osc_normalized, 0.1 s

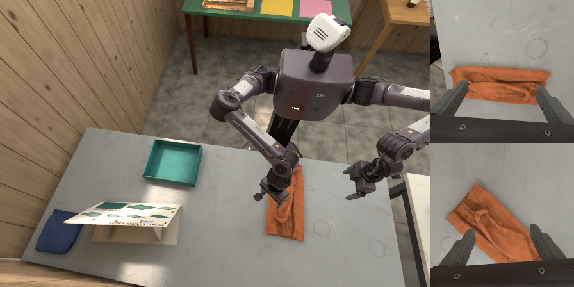R 532 -100 223, 7 6 -100, -65 -75 -9, 79. L 444 194 291, 0 -14 -99, 100 1 0, 100. Base. Camera 840 -258 1231, -46 -11 -88, -18 98 -3

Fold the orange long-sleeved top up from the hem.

[-0.043, -0.046, 0.043, 0.010, 0.007, -0.102, -0.49, 0.000, -0.002, 0.000, 0.000, 0.000, 0.000, -0.82, 0.000, 0.000, 0.000]
